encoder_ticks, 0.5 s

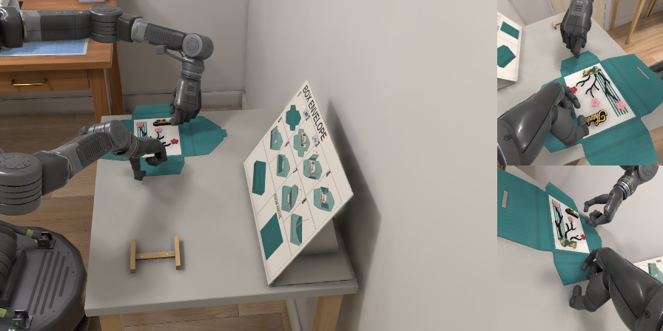R joints 107 41 -111 111 -117 35 -157, 521 -68 13, 19 -2 -98, 51 86 9, 20, tips 17 22 107, 17 72 108, 6 43 74, -10 40 66, -21 39 60. L joints 92 26 -80 56 111 -90 -44, 563 143 31, -39 15 -91, -13 97 22, 7, tips 17 -31 106, 18 -63 107, 6 -43 74, -10 -40 66, -22 -40 60. Torso joints 173. Base. Camera 704 -1261 1042, 5 76 -64, 100 -3 4
3265,2517,791,3311,719,2446,258,20,17,22,107,17,72,108,6,43,74,-10,40,66,-21,39,60,3095,2343,1143,2683,3311,1026,1553,7,17,-31,106,18,-63,107,6,-43,74,-10,-40,66,-22,-40,60,173,0,0,2048

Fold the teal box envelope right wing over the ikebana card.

3241,2516,787,3301,694,2436,264,20,17,22,107,17,72,108,6,43,74,-10,40,66,-21,39,60,3068,2305,1139,2636,3296,1039,1533,7,17,-32,106,17,-63,107,6,-43,75,-10,-41,66,-21,-40,60,173,0,0,2048
